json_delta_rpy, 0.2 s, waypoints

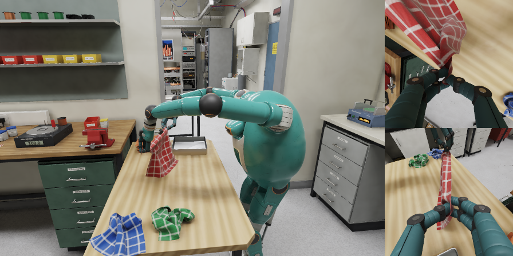R 528 -198 222, 32 69 -64, 91 -42 0, 0, tips 0 -1 141, 12 6 145, -12 3 143. L 648 60 200, 29 -25 -93, -37 86 -35, 0, tips 0 3 141, 12 -7 145, -12 -4 144. Base. Camera 495 1114 668, -9 -94 -32, -99 10 -2

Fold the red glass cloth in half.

{"right": {"position": {"x": -0.5, "y": 5.0, "z": 22.0}, "rotation": {"roll": 0.1, "pitch": 0.0, "yaw": 0.0}, "thumb": {"thumb_x": 0.0, "thumb_y": 18.9, "thumb_z": -12.2}, "index": {"index_x": 0.0, "index_y": -19.7, "index_z": -11.0}, "middle": {"middle_x": 0.0, "middle_y": -17.1, "middle_z": -9.3}}, "left": {"position": {"x": 0.3, "y": 7.1, "z": 23.0}, "rotation": {"roll": 0.1, "pitch": 0.1, "yaw": 0.0}, "thumb": {"thumb_x": 0.0, "thumb_y": -20.2, "thumb_z": -12.8}, "index": {"index_x": 0.0, "index_y": 21.1, "index_z": -11.0}, "middle": {"middle_x": 0.0, "middle_y": 17.7, "middle_z": -10.1}}, "base": {"forward": 0.1, "left": -0.2, "turn_left": 0.0}}
